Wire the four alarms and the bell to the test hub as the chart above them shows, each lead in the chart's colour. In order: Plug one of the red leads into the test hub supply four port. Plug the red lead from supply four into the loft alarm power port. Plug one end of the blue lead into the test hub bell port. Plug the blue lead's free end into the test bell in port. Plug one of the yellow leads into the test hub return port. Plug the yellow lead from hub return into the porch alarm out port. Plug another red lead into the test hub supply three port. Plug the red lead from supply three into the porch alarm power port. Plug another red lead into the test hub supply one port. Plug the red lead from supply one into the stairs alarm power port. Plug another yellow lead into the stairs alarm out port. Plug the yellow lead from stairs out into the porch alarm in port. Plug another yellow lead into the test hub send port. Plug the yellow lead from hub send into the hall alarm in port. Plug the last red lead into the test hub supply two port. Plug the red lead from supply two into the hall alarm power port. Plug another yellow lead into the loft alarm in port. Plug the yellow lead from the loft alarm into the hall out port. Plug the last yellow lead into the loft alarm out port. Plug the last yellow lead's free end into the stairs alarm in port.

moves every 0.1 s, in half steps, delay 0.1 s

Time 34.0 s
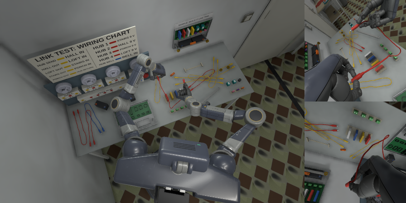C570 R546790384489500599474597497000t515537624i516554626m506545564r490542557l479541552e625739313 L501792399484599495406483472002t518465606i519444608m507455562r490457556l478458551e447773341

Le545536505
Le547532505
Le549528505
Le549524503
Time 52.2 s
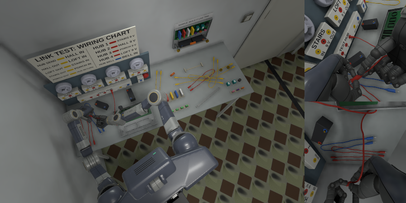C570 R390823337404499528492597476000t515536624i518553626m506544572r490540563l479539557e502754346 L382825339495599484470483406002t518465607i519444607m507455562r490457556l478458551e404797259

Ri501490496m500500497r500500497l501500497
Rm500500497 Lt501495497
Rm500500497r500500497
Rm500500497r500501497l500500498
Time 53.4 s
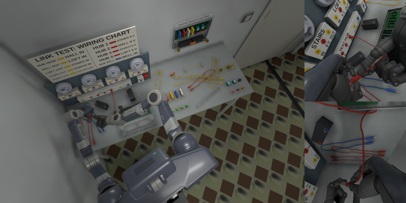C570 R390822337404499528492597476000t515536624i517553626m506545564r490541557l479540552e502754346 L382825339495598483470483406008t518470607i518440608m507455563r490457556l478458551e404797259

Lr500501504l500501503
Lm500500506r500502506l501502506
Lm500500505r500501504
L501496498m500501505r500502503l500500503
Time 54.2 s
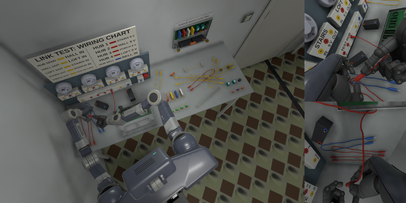C570 R390822337404499528492597476000t515536624i517553626m506545564r490542557l478541551e502754346 L379821340495599483470483406014t517474606i518433607m507457574r490460566l478461559e403793261

R522496511500512500500 L495438516500504500500
R542490523500524500500 L518432523500508500500
R565486537500536500500 L543434526500512500500
R579484548500544500500e537500514 L558454530502514501500
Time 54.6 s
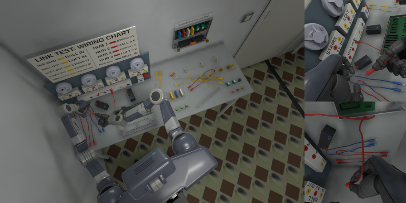C570 R399821343410500545488597477000t515536624i517553626m506545564r490542557l478541551e508755348 L382807345495599484464483408014t517474606i518433607m507457574r490460566l478461559e402783267

R586482552500550500500 L563488529500514503500
R586482555500552500500 L560524529499512502500
R583482556498552499500 L554550527500512500500e521512512
R583482556498554499500 L545554520500510500500
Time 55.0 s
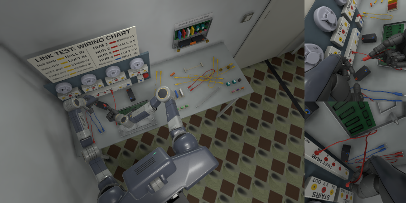C570 R418817356433501574481597482000t515536624i517553626m506545564r490542557l478541551e515754351 L395811352492598484455482412014t517474606i518433607m507457574r490460566l478461559e407784271

R583482556500554500500 L531540512501508498500
R572486557500548500500 L516522505
R554490559500538500500e509498501 L507508500
R530496561500526500500e504494501
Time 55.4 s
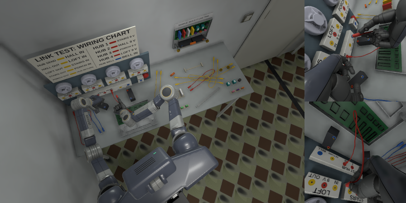C570 R435815370463501593476597489000t515536624i517553626m506545564r490542557l478541551e520753352 L399817354492598485452483414014t517474606i518433607m507457574r490460566l478461559e409786272

R500502564500514500500
R483508564
R478510561
R481506550
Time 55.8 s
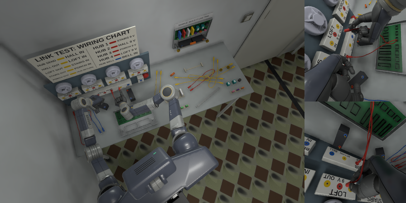C570 R434816383469501595476597491000t515536624i517553626m506545564r490542557l478541551e520754352 L399817355492599485452483414014t517474606i518433607m507457574r490460566l478461559e409786272

R487502535
R494500518
R499500504
L502498497
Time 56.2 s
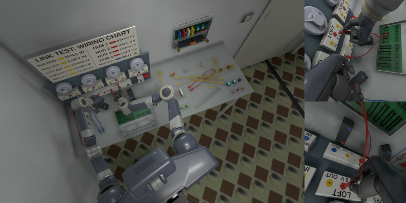C570 R431817390469501595476597491000t515536624i517553626m506545564r490542557l478541551e519755352 L399817355492599485452483414014t517474606i518433607m507457574r490460566l478461559e409786272

hold
hold
hold
hold
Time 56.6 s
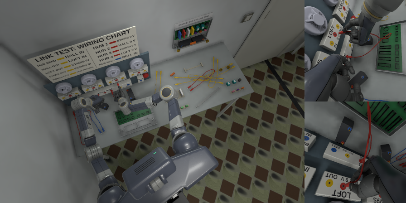C570 R431817390469501595476597491000t515536624i517553626m506545564r490542557l478541551e519756352 L399817355492599485452483414014t517474606i518433607m507457574r490460566l478461559e409786272

R501498496
hold
hold
hold
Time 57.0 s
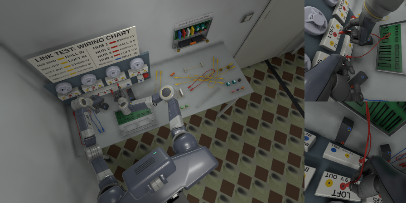C570 R431817390469501595476597491000t515536624i517553626m506545564r490542557l478541551e519756352 L399817355492599485452483414014t517474606i518433607m507457574r490460566l478461559e409786272

hold
hold
hold
hold
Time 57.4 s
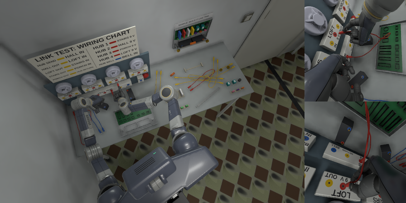C570 R431817390469501595476597491000t515536624i517553626m506545564r490542557l478541551e519756352 L399817355492599485452483414014t517474606i518433607m507457574r490460566l478461559e409786272

hold
hold
hold
hold
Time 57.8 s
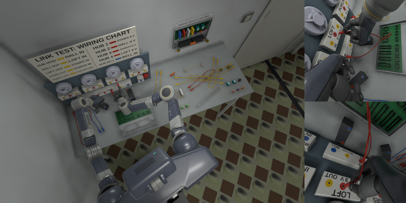C570 R431817390469501595476597491000t515536624i517553626m506545564r490542557l478541551e519756352 L399817355492599485452483414014t517474606i518433607m507457574r490460566l478461559e409786272

R499500502
R497502508503500500500
R495502514
R495502516502500501500
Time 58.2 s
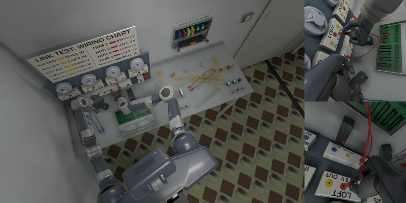C570 R430817392469500595476597492000t515536624i517553626m506545564r490542557l478541551e518756352 L399817355492599485452483414014t517474606i518433607m507457574r490460566l478461559e409786272

R495500514502500501500
R495500511
R496498509
R497498510
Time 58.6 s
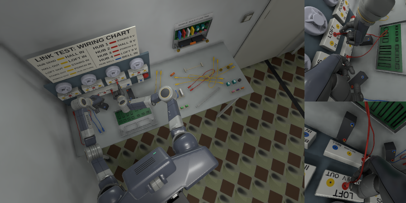C570 R429818395469500595476597492000t515536624i517553626m506545564r490542557l478541551e517757352 L399817355492599485452483414014t517474606i518433607m507457574r490460566l478461559e409786272

R498498506
R499498504
hold
hold
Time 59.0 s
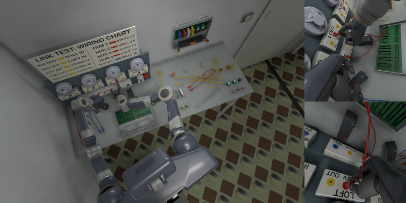C570 R428818396469500595476597492000t515536624i517553626m506545564r490542557l478541551e517757352 L399817354492599485452483414014t517474606i518433607m507457574r490460566l478461559e409786272

R501498506
R500498510
R501498513
R498496516
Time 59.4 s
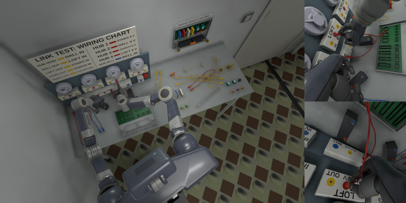C570 R428818397468500595476597492000t515536624i517553626m506545564r490542557l478541551e516758351 L399816354492599485452483414014t517474606i518433607m507457574r490460566l478461559e409786272

R498496520
R498496523
R498496526
R498496526
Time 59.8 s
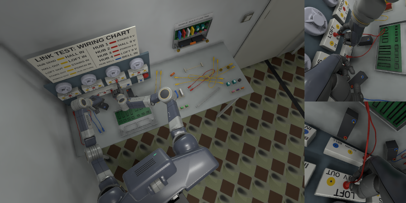C570 R427818399468500595476597492000t514536624i517552626m506545564r490542557l478541551e516758351 L399816354492599485452483414014t517474606i518433607m507457574r490460566l478461559e409786272

hold
hold
hold
hold
R501496508e496496499
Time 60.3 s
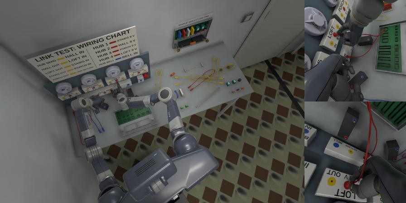C570 R427818399468500595476597492000t515536624i518552626m506545564r490542557l478541551e516758351 L399816354492599485452483414014t517474606i518433607m507457574r490460566l478461559e409785272

R502498501e496494499
R502498497
R504496495
hold
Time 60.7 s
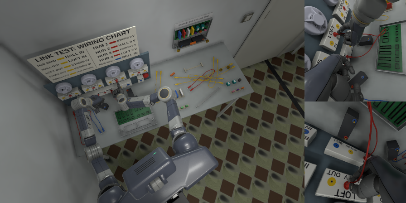C570 R428818398469500595476597492000t515535625i518552626m506545564r490542557l478541551e516757351 L399817355492599485452483414014t517474606i518433607m507457574r490460566l478461559e409786272

hold
hold
hold
R502498497
hold
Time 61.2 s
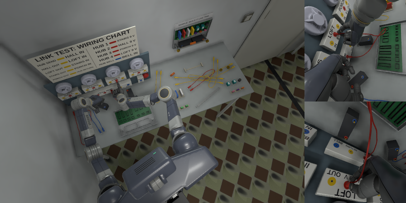C570 R428818398469500595476597492000t514536624i517552626m506545564r490542557l478541551e516757351 L399817355492599485452483414014t517474606i518433607m507457574r490460566l478461559e409786272

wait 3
R502498497t501507498i500492498m500500501r500500501l500500501
Rt501500499i499502500m500499504r500498502l501498502
Rt501492500i498512500m500500507r500498506l501498506
Rt501490500i498518501m500500506r500499505l500499504
Rt500490500i498515499m500500503l500500503
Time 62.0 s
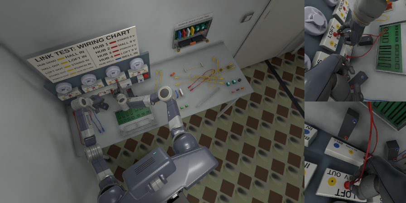C570 R428818398469500595476597492009t515530624i516562626m506544570r490540562l479539556e516757351 L399817355492599485452483414014t517474606i518433607m507457574r490460566l478461559e409786272

Rt500495500i500507499m500500502r500500502l500500502
Ri500501499m500500502r500500502
Ri500499500m500500502r500500502l501500502
R502498494m500500502r500500502 L506498492
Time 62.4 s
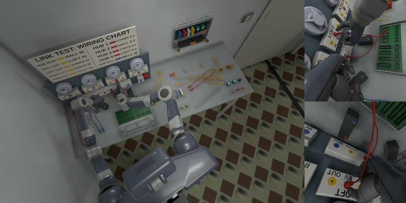C570 R428818398469500595476597492017t515525624i515569625m506544572r490540564l478539558e516757351 L399817355492599485452483414014t517474606i518433607m507457574r490460566l478461559e409786272

R502498487r500500502l501500501 L512498484
R504496474m500500502l500500501 L520498470
R507492460 L529498457
R509488447 L530498455
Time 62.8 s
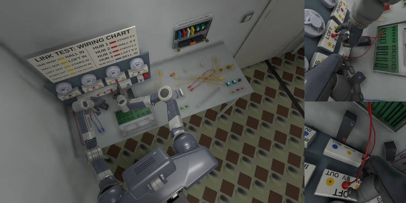C570 R429817393468500595476597492017t515525624i515568625m507544574r490540566l479539560e517756352 L403816349492599485452483414014t517474606i518433607m507457574r490460566l478461559e409793268

R510484435 L525500466
R516482430500496500500 L515500479
R527480433500488500500e519478504
R540482442500474500500
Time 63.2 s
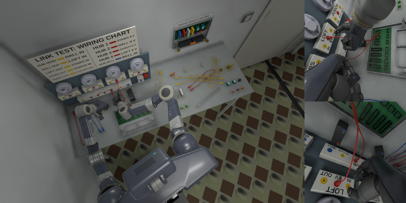C570 R431814380466500594476597491017t515525624i515568625m507544574r490540566l478539560e518755352 L406816344492599485452483414014t517474606i518433607m507457574r490460566l478461559e410797265

R556486454500458500500
R565490461500448500500 L504498498499500502500
R567490465500446500500
R557494470500454500500
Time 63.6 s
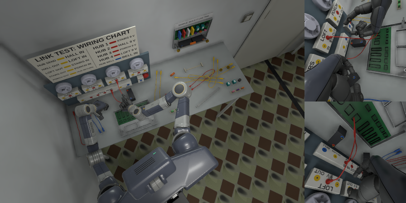C570 R444811369434500575481597483017t515525624i515568625m507544574r490540566l478539560e543746353 L407816344491598484452482414014t517474606i518433607m507457574r490460566l478461559e410796265

R536496477500468500500
R517498487501482498500 L497500498
hold
R501500498500498500500
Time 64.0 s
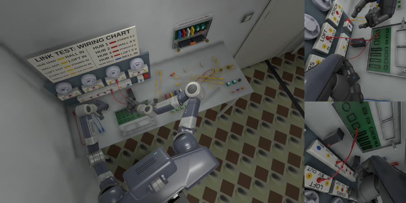C570 R449811365423500563484597480017t515525624i515568625m507544574r490540566l478539560e553743351 L407816344491598484452482414014t517474606i518433607m507457574r490460566l478461559e410796265

R501498498
hold
B501497495
B502488482
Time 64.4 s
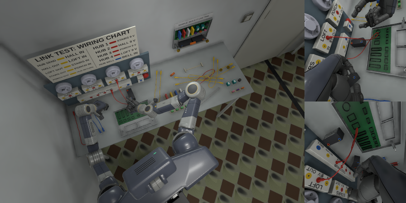C570 R449810366423500564484597480017t515525624i515568625m507544574r490540566l478539560e555743351 L407816345491598485452482414014t517474606i518433607m507457574r490460566l478461559e410796266

B504477465
B506467450
B507462442
B506461442
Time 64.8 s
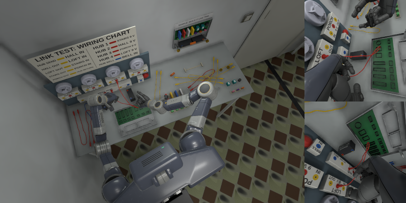C570 R472810379431501572482597482017t515525624i515568625m507544574r490540566l478539560e572743352 L428816363490599486442483420014t517474606i518433607m507457574r490460566l478461559e420796281

B505466449
B504475462
B502488480
hold
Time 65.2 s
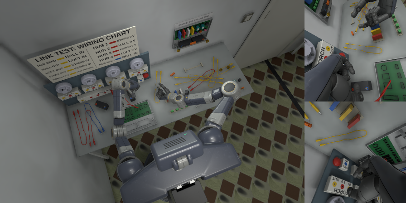C570 R506811392441500581479597485017t515525624i515568625m507544574r490540566l478539560e600743351 L459816383487598487432481429014t517474606i518433607m507457574r490460566l478461559e439796303

hold
hold
hold
hold
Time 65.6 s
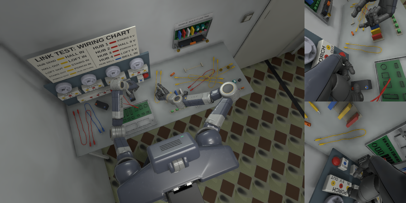C570 R503810391441500581480597485017t515525624i515568625m507544574r490540566l478539560e601743350 L457817382488598487432483429014t517474606i518433607m507457574r490460566l478461559e440796304

hold
hold
hold
L496500494500498500500t500499500
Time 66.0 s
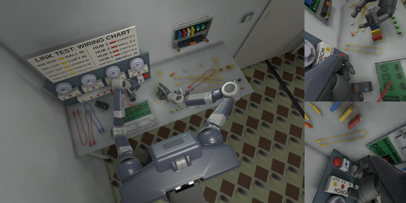C570 R504811392442500581479597485017t515525624i515568625m507544574r490540566l478539560e602743350 L458816382488598487432482429014t517474606i518433607m507457574r490460566l478461559e440796305

L491502490500490500500t500498500i500501500
L485506483500480500500t501494498i501505498m500500499r500500498l501500499
L470512471500464500500t500498500i500502500m500500501r501500500l501500500
L457518460502450501500t501494498i501505498m500500498r500500498l501500499
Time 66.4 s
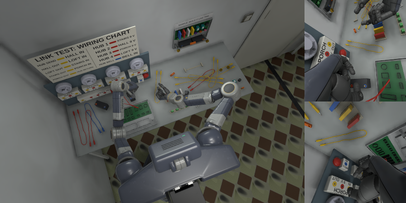C570 R504811392442500581479597485017t515525624i515568625m507544574r490540566l478539560e602743350 L454818379490598485444482419008t518470605i518436606m507457573r490460565l479461559e439801300

L447522454502440501500t500501500i500501500m500500501r500500501l500500501
L446522451500438500500t500496498i501505498m500500498r500500498l500500499
L446522451500436500500t499503502i499498502m500500502r500500501l500500501
L448522452501436503500i499497502r500500501
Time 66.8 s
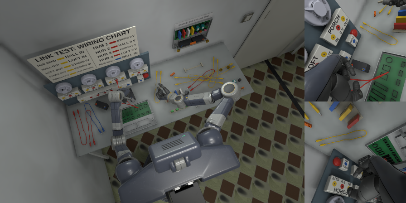C570 R504810391441500581479597485017t515525624i515568625m507544574r490540566l478539560e602743350 L443823369497599483487483402005t518468605i518439606m507457573r490460564l479461558e439812289

L448522452499438502500t500503502
L448524452499438502500
L448524450499436502500
L447522449499436502500
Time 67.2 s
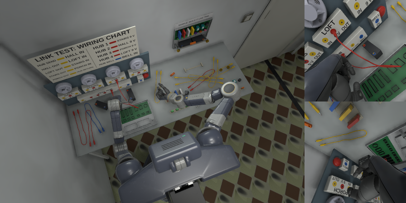C570 R504811392442500581479597485017t515525624i515568625m507544574r490540566l478539560e602743350 L431828358505599484535483408010t518470607i518435608m507457575r490460566l479461559e442819279

L446522451501436503500
L448522452502436501500
L448522450500438500500
L448524450499438502500
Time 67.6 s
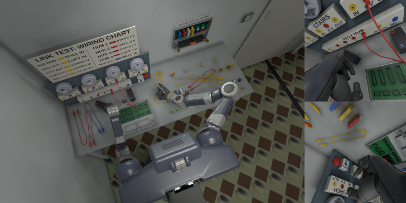C570 R504810392442500581479597485017t515525624i515568625m507544574r490540566l478539560e602743350 L420834348511599489575484435010t518470607i518435608m507457575r490460566l479461559e446823273

L448524450499436502500
L448522450499436502500
L448522450499436502500
L448524450500438500500
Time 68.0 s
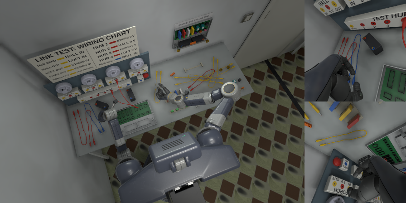C570 R504810392442500581479597485017t515525624i515568625m507544574r490540566l478539560e602743350 L408839337514599495597485479010t518470607i518435608m507457575r490460566l479461559e448824270

L448524450502438501500
L448522450501436503500e490498498
L448522450499436502500
L450522453500438500500
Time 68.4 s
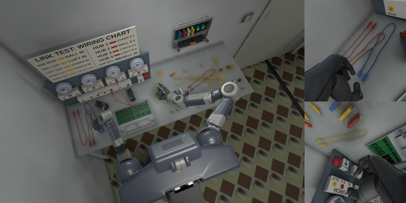C570 R504811392442500581479597485017t515525624i515568625m507544574r490540566l478539560e602743350 L396844327514599503595486526010t518470607i518435608m507457575r490460566l479461559e447824269

L454528457500444500500
L461534462499452502500
L476544474501468503500
L490552488502484501500
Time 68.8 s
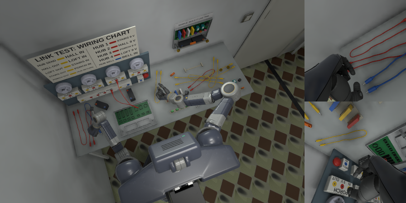C570 R504811392442500581479597485017t515525624i515568625m507544574r490540566l478539560e601743350 L388852320512599508580486558010t518470607i518435608m507457575r490460566l479461559e446824270

L498544495500494500500
L501530498
L501514498
hold
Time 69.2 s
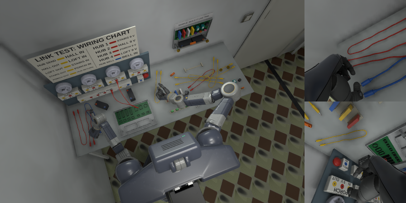C570 R504810392442500581479597485017t515525624i515568625m507544574r490540566l478539560e601743350 L387860319512599509578486560010t518470607i518435608m507457575r490460566l479461559e447825269

hold
L503512499
L502524501
L503532503
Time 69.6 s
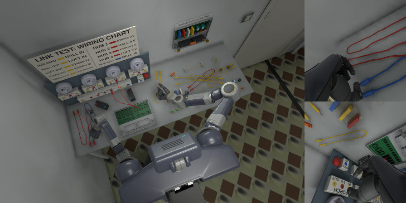C570 R504810391442500581479597485017t515525624i515568625m507544574r490540566l478539560e601743350 L388862319512599509578486560010t518470607i518435608m507457575r490460566l479461559e448825269

L507536505
L506534502
L502528501
L501520498
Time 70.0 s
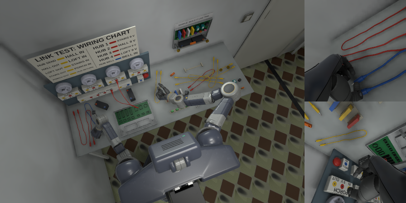C570 R504811392442500581479597485017t515525624i515568625m507544574r490540566l478539560e601743350 L388870320511599509579486560010t518470607i518435608m507457575r490460566l479461559e449825268

L501514498
hold
L501506496
hold
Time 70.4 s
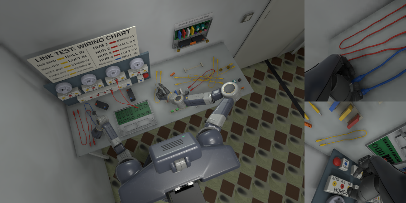C570 R504810391442500581479597485017t515525624i515568625m507544574r490540566l478539560e601743350 L388871320511599509579485560009t518470606i518436608m507457575r490460566l479461559e449825268

hold
Lt500501500
hold
hold
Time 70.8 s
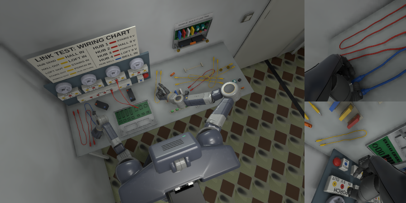C570 R504811391442500581479597485017t515525624i515568625m507544574r490540566l478539560e601743350 L388871320511599509579485560009t517470606i518436607m507457575r490460566l479461559e449825268

Lt500501501
hold
Lt500496501i500504500
hold
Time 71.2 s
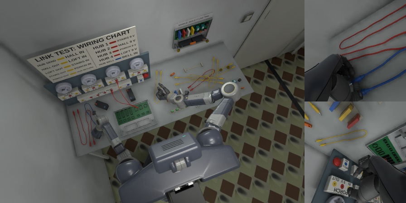C570 R504810391442500581479597485017t515525624i515568625m507544574r490540566l478539560e601743350 L388871320511599509579485560009t517470606i518436608m507457575r490460566l479461559e449825268

Li501505500
Lt500497500i501505500
Lt500503500i501505500
Li500505500
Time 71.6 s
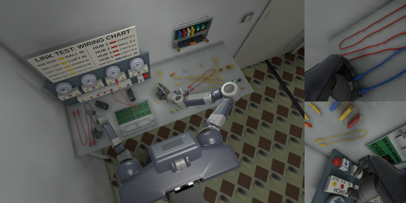C570 R504811392442500581479597485017t515525624i515568625m507544574r490540566l478539560e601743350 L388871320512599509578485560002t517466606i519443608m507457575r490460566l479461559e449825268

Lt500501500i500501500
Lt501494498i501504497m500500498r500500498l500500499
Lt501489496i502508494m500500497r500500497l500500497
Lm500500497
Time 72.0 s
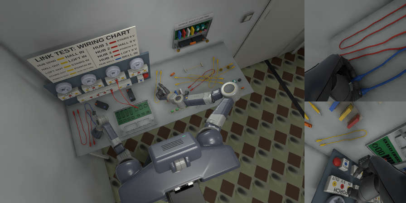C570 R504810391442500581479597485017t515525624i515568625m507544574r490540566l478539560e601743350 L388871320512599509578485560002t518467605i519444607m507457574r490460565l479461559e449825268

L501502498t501489495i502510494m500500497r500500497
L501496498i502511494m500500497r500500497l501499498
L500486500t501489495i501512494m500500497l501499498
L497468501t501488494i497512493m500500497r500500497l501499498
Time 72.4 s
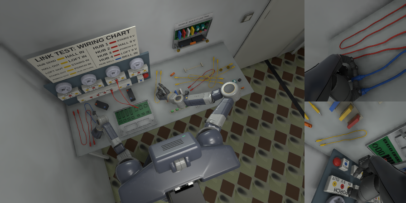C570 R504811392442500581479597485017t515525624i515568625m507544574r490540566l478539560e601743350 L388870320511599509579486560000t517465606i524446607m507457569r490460561l479460555e449825268

L495450502500502500500t502487493m500500497l500500498
L491436507501506503500m500500497r500499497l500500498
L484426513500512504500
L477422521502522507500m500500497r500499498l500499498
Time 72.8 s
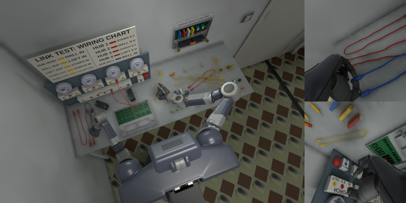C570 R504810391442500581479597485017t515525624i515568625m507544574r490540566l478539560e602743350 L386857322510599509582487556000t518465606i519445608m507457566r490459558l479460553e447824271

L469422525505530510500
L467424526504534512500
L464424527504536512500m500499499r499499499l500499499e469484507
L464422527506536513500
